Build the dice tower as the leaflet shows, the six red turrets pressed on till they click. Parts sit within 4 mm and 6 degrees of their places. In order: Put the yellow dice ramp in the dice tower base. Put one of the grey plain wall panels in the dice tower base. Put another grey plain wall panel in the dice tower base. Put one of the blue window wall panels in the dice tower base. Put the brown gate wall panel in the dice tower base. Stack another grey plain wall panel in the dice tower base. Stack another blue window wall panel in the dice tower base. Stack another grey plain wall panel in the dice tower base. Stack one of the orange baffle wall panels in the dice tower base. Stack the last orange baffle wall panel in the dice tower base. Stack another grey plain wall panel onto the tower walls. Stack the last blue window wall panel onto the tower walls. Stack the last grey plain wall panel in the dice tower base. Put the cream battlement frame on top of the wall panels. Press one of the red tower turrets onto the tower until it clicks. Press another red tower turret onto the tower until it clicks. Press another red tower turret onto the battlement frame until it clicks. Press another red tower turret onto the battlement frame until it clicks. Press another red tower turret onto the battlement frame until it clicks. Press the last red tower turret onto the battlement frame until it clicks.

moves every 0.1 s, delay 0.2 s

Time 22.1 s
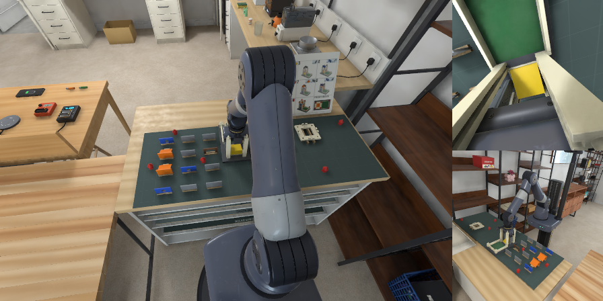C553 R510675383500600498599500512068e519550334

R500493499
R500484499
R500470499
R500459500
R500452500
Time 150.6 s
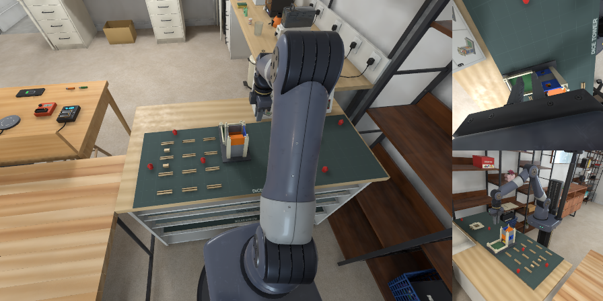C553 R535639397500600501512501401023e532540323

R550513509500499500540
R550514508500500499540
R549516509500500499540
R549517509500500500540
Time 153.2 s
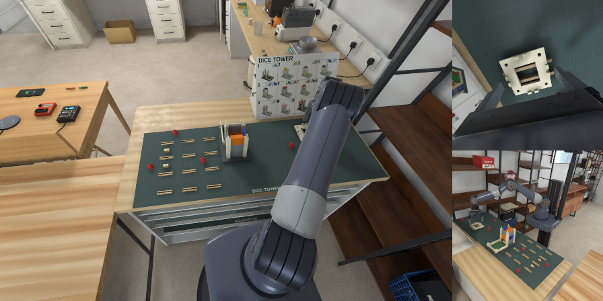C553 R599669410500600500513500401110e567575342

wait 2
R499504499501499500500
R499510499
R499514499
R500515499
R500511499
R500506499
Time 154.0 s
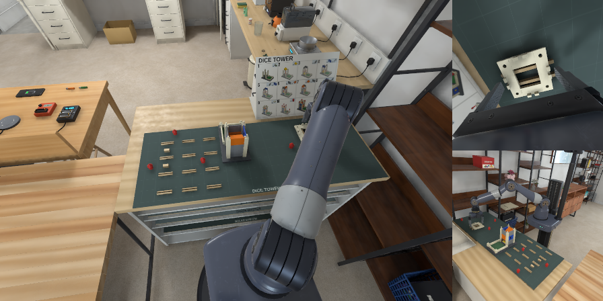C553 R599673410500600501514501401110e567576342

hold
R499500499
R499499499500500499460
R500499499500500499460
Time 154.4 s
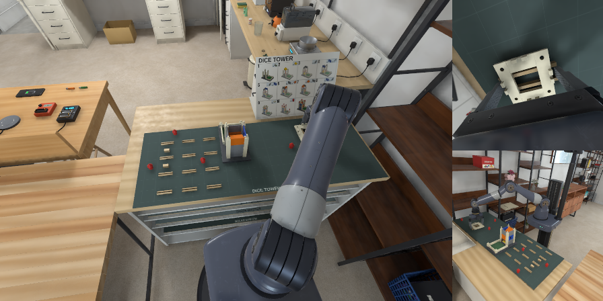C553 R599676410500600501514501401110e567578343

R500499499500500500460
R500499499500500500460
R500499499500500500490
R499499499500500500490
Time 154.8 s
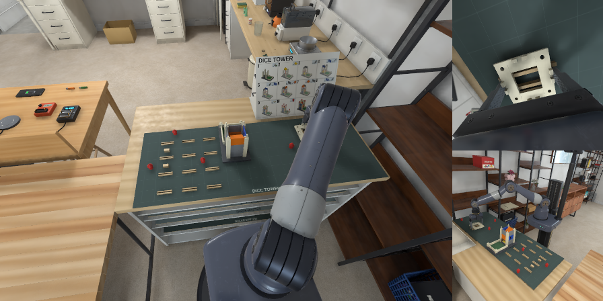C553 R599676410500600501514500401098e567578343

R500499499500500500490
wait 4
R499493499
R497485499
R490474497
R480468493
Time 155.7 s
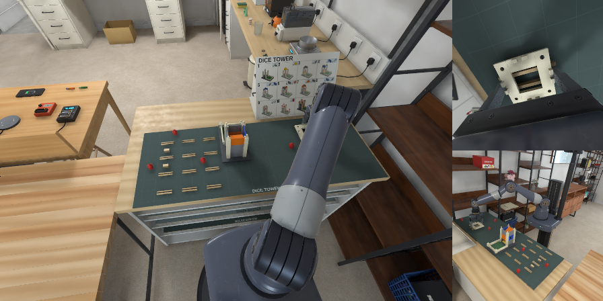C553 R599674410500600500514500401098e567578343

R469465490
R462467488
R458470487
R456473486500501501500
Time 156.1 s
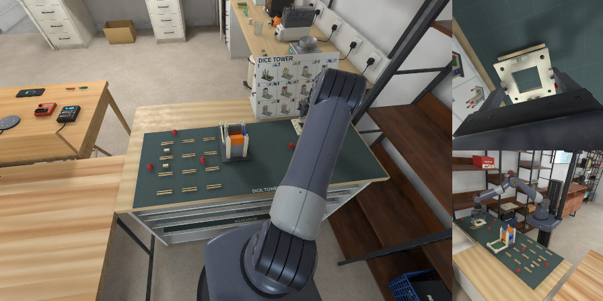C553 R589661407501600501514501401098e562566339

R455475486
R454476485
R454478485
R454479485
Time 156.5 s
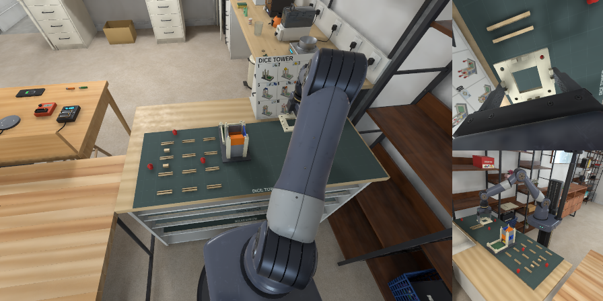C553 R570650402500600501513501401098e551551332

R453480485
R453482485
R452483485500501500500
R452484485
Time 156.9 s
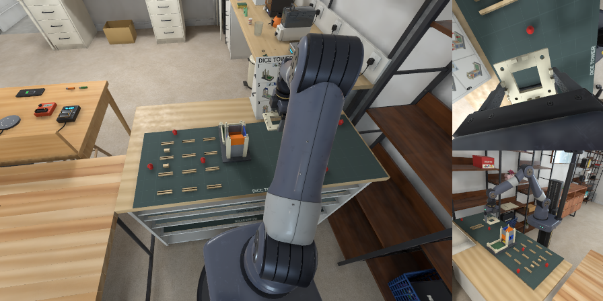C553 R550642395500600501513501401098e540542324

R452486485
R452489484
R454493485
R456496486
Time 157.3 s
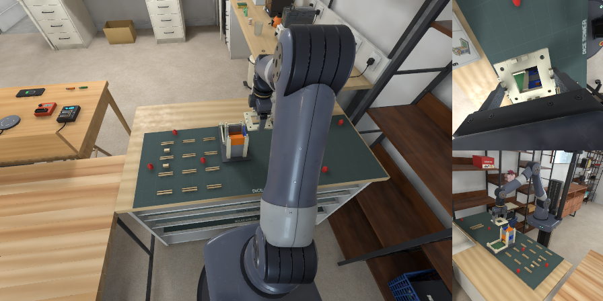C553 R529636389500600501512501401098e531535317

R467502489
R477507492
R489508496
R496506498
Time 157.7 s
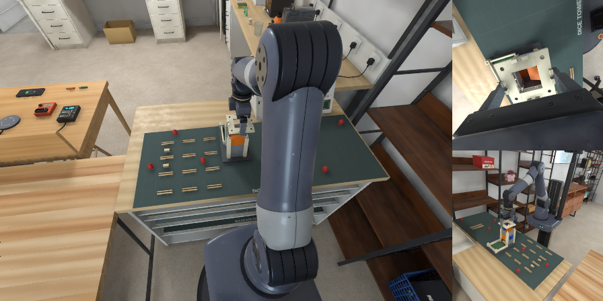C553 R512636384500600501512501401098e524533313

hold
hold
hold
hold
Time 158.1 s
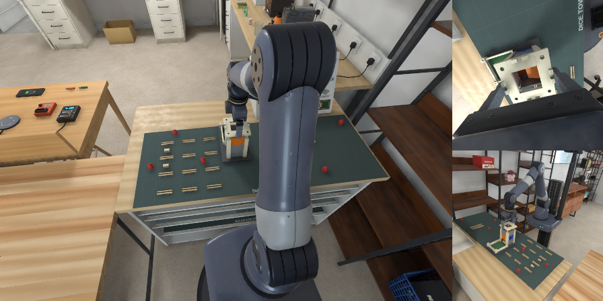C553 R510638383500600501512501401098e522533313

hold
R502500500
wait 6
R500503499
R499506499
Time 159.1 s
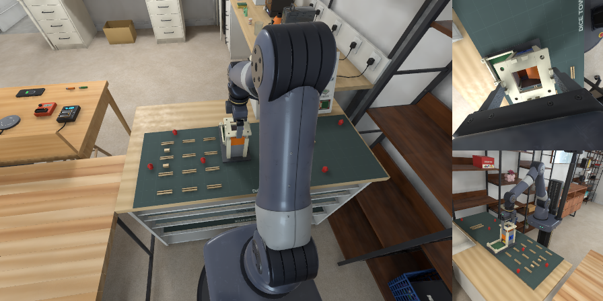C553 R510638383500600501512501401098e522534314

R499508499499500500500
R500508500
R501508500
R501508499
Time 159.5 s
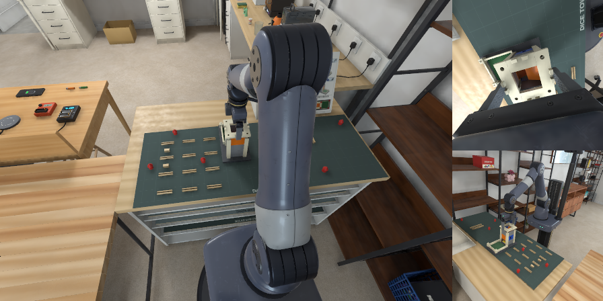C553 R510641383500600500512500401098e522534315

R501507499
R500505499
hold
hold
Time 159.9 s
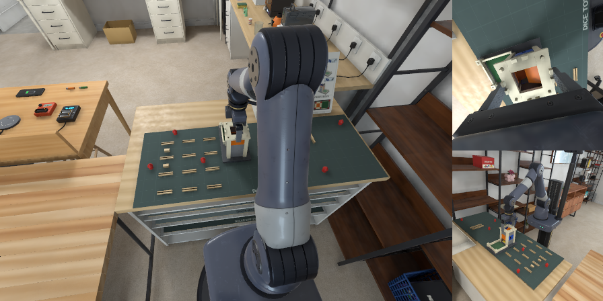C553 R510644383500600500512500401098e522536317

R501502499500500500512
hold
hold
hold
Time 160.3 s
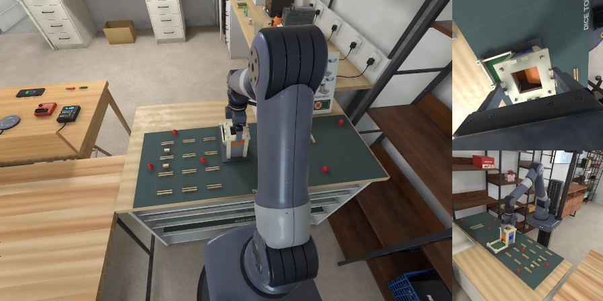C553 R510645383500600501512501401106e522536317

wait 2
R500492499
R499484500
R496478501
R491476503500499501500
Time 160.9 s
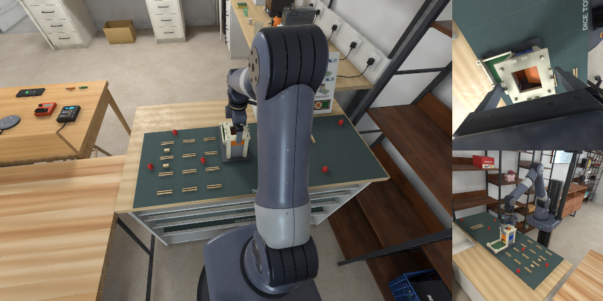C553 R510643383500600501512501401110e522536316

R478481508500495500500
R464491513500490500500
R455501517500481500500
R451507518500473500460
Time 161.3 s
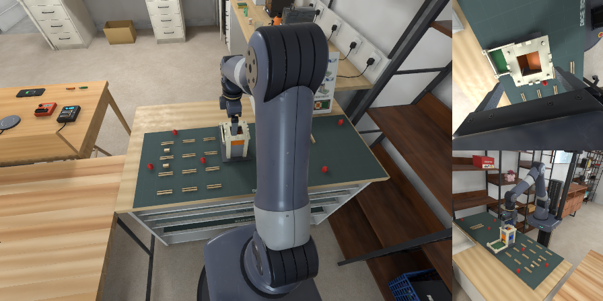C553 R503635386500600501517501401110e520534314

R450512518500469500460
R452515517500468500460
R453517517500467501460
R454519517501468501460
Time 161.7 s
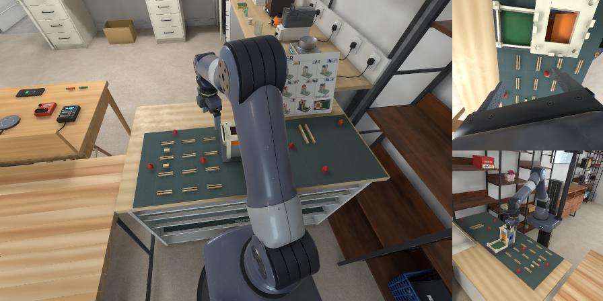C553 R481638394500600500554500416096e510542322

R454521517501467501460
R454522517501467500461
R456524516500470500500
R458526515500473500500
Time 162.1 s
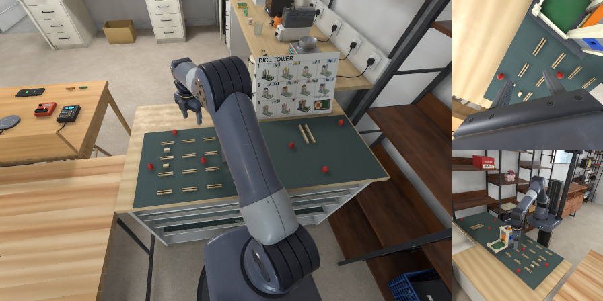C553 R461647401500600500588500452060e499555331

R460529515500480501500
R465528513501490501500
R474526509501496501500
R484521505
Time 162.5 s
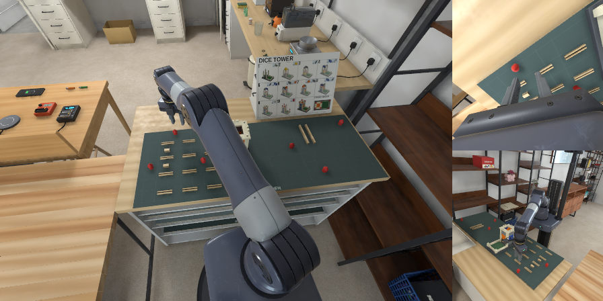C553 R443659408500600500599500485035e487576338

R493514503
R498508501
R500503500500500500500
hold
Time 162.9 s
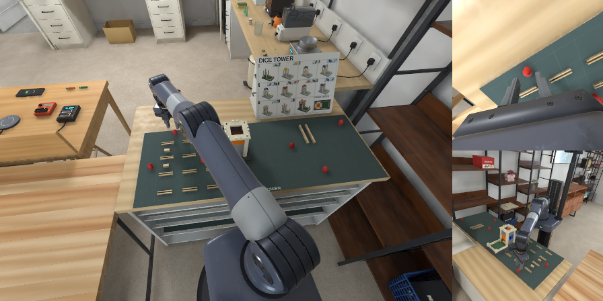C553 R436667410500600501599500487035e482591341

hold
hold
hold
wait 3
R502504500
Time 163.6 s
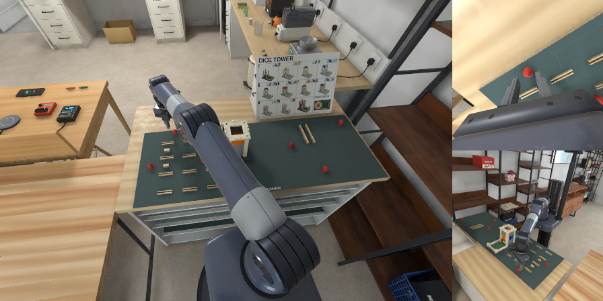C553 R436668410500600501599500487035e482593341

R503511501
R503517501
R501517500
R501513499
R501508499
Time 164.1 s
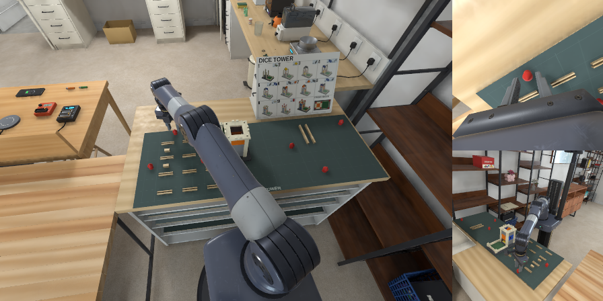C553 R436672411500600500599500487035e482596342

R501503499
hold
R501499499500500500465
hold
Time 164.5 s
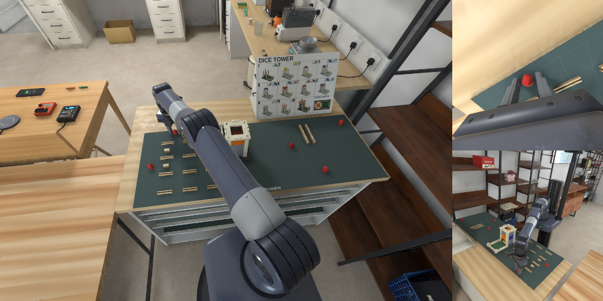C553 R436677411500600501599500487035e482598342

hold
hold
hold
hold
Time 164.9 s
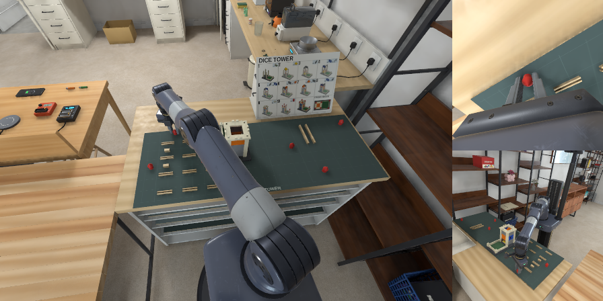C553 R436677411500600501599500487022e481598342

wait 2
R501491499
R503483500
R514473501501499500500
R527467503500497500500
R540466505500495501500
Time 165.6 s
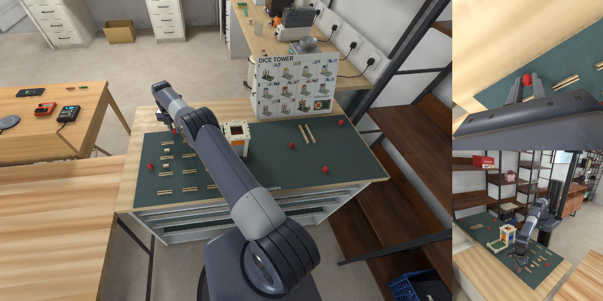C553 R437673411500600501599500487021e482596342

R547475506500493500500
R552480506500492500500
R555484506500491500500
R555489506500492500500
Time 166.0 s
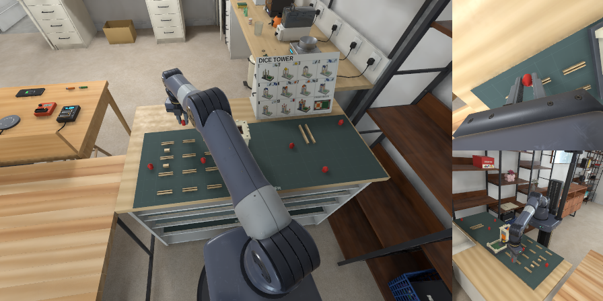C553 R451661413500600501600500494021e490579342

R556493507500492500500
R554499507500493500500
R551504506500495500500
R540510504
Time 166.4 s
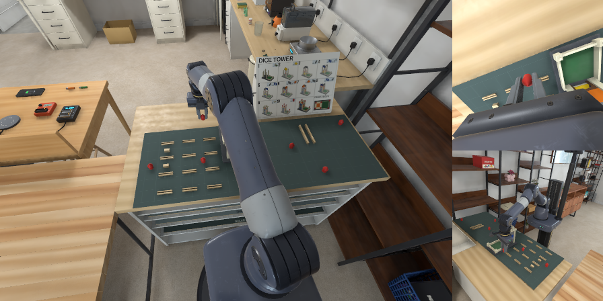C553 R475656416499600501600501507021e503568342

R526514502500499499500
R513513501
R505508500
hold
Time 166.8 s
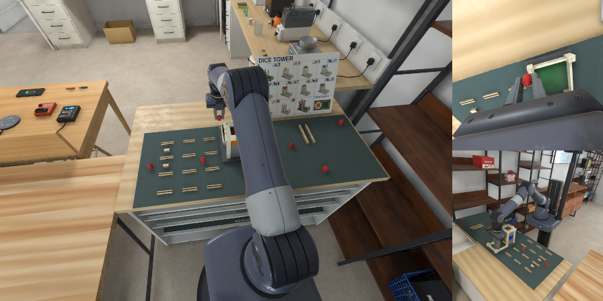C553 R492661419500600501599500512021e511567344

hold
hold
hold
hold
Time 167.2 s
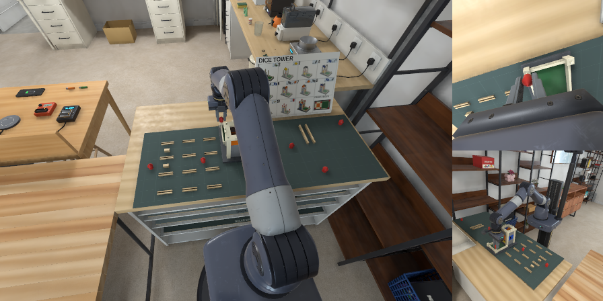C553 R493663419500600501599500512021e512568345

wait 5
R500503500
R500508501
R500510501
R501509500
R501509499
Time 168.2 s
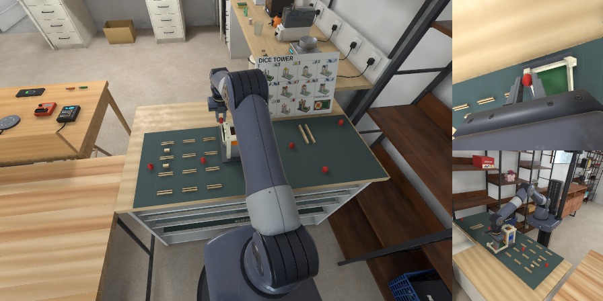C553 R493665419500600501599500512021e511569345

R501509499
R501512499
R501514499
R501514499
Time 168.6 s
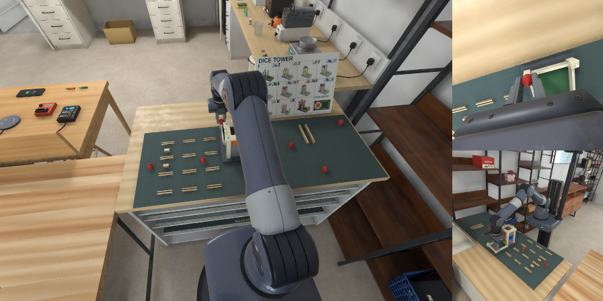C553 R493667420500600501599500512021e511571347

hold
R501514499
hold
R501513499
R501509499
R501504499
R501500499
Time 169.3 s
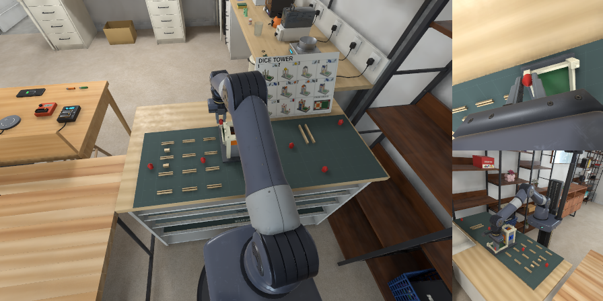C553 R493667420500600502599500512021e511571347

R501498499
hold
hold
R501497499500500500514
hold
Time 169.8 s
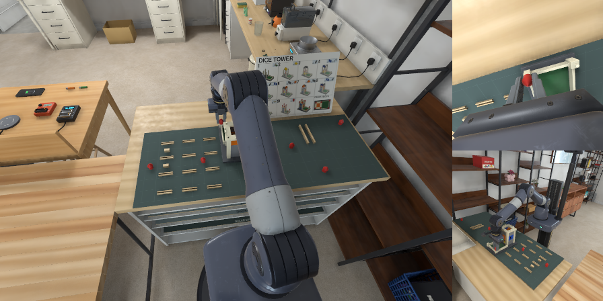C553 R493667419500600501599500512021e511570346

hold
R500500499
hold
hold
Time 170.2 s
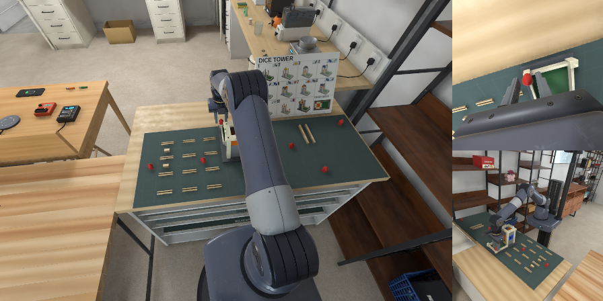C553 R493666419500600501599500512035e511570346

hold
R501493499
R501484499
R504471498
R509462497
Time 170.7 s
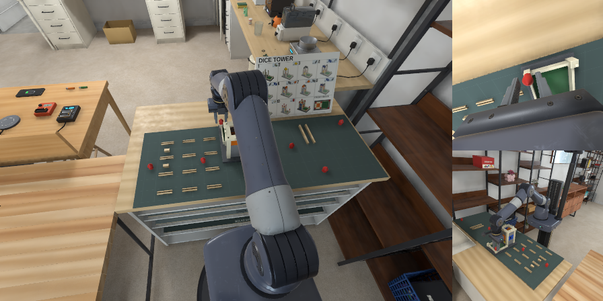C553 R493666419500600501599500512035e511570345

R521460493
R532464489
R542472485
R546483483
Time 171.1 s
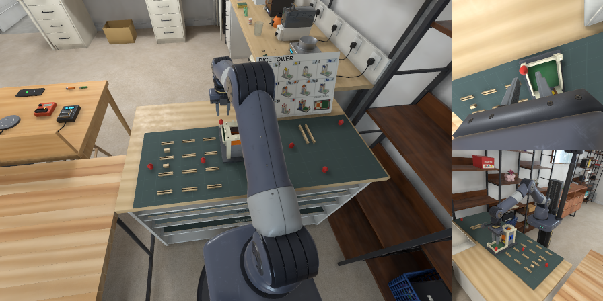C553 R497651418500600501599500512035e515561341

R550492482
R551497481
R549502481499499500500
R550505481
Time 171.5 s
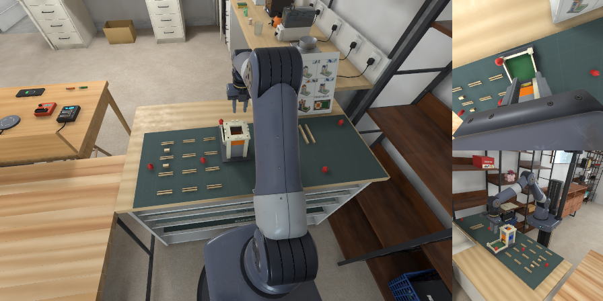C553 R517643411500600501599500512035e524550334

R549509482
R550512482
R548514482
R547516482
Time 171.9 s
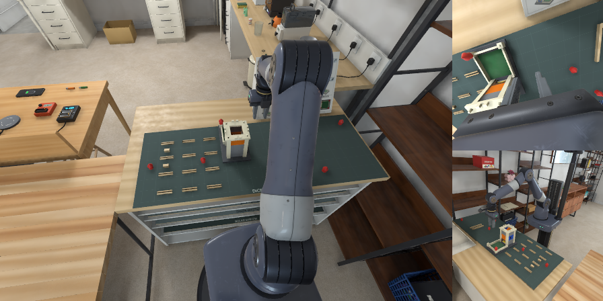C553 R538646404500600501599500513035e534546330

R546519482
R544521484
R542524484
R536525486
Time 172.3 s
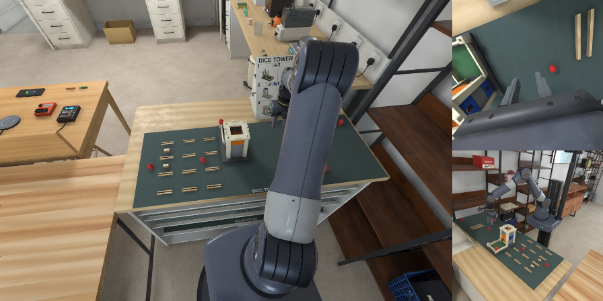C553 R559653396500600501599500513035e544546329

R527524489
R517520493
R508513497
R503508498
